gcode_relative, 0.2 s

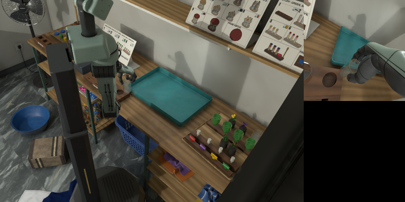R 309 419 160, 0 0 -100, 100 7 0, 51, tips 20 20 149, 31 90 150, 8 90 150, -13 51 67. Base. Camera -116 -1086 1400, 28 68 -68, 93 -36 3

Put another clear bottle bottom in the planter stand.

G91 G1 X-31.7 Y22.9 Z-9.2 A0.1 B-0.1 C0.2 S36.0
